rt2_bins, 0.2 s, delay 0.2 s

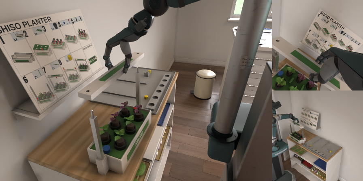R -54 531 1198, -16 3 -99, 4 100 2, 39, tips 15 19 124, 21 73 125, 4 74 125. Base. Camera -548 247 1438, 79 35 -51, 38 -92 -4

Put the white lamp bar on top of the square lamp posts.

0 127 128 115 128 129 129 190 128 128 128 128 128 128 128 128 128 128 128 128
